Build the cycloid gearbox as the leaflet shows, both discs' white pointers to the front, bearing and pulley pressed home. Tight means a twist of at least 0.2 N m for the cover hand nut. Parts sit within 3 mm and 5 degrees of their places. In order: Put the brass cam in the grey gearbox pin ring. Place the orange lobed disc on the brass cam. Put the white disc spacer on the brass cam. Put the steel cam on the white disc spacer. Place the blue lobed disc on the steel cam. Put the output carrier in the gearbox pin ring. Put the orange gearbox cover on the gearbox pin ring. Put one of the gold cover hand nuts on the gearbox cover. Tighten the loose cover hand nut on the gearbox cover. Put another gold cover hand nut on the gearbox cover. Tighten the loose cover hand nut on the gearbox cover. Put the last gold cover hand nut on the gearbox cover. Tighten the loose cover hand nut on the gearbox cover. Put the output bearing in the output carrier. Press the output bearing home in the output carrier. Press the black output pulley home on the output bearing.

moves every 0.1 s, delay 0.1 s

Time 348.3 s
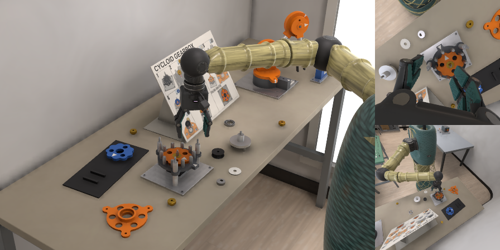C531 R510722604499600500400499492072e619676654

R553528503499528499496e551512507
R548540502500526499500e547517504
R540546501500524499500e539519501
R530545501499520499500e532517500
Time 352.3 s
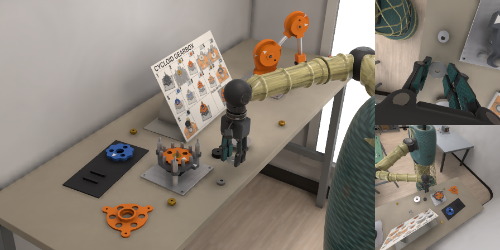C531 R540745606500600500423500564038e649687657

R463454496500521500500e461484499
R454460497500524499500e451487496
R447472497500526499500e446489493
R443484496501528500500e444492490
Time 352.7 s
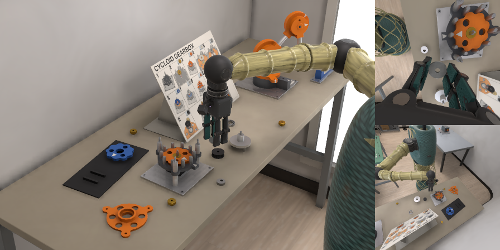C531 R523726605501600499449501586038e633680657

R445499495501527501500e448499488
R452511496501525501500e457505488
R464518498501520501500e470509490
R476522498500515501500
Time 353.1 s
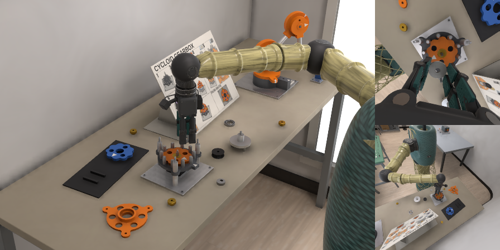C531 R500727603502600500486501599038e610679652

R488519499500508501500
R496514500
R500507500
R501503500500500501500
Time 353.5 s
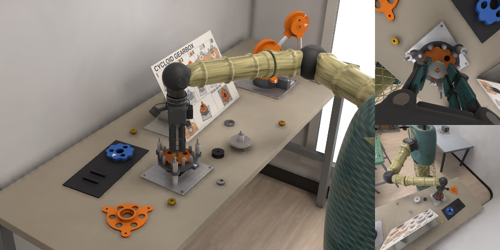C531 R495734603501600500497501600038e605683650

hold
hold
R500501500
R500503500
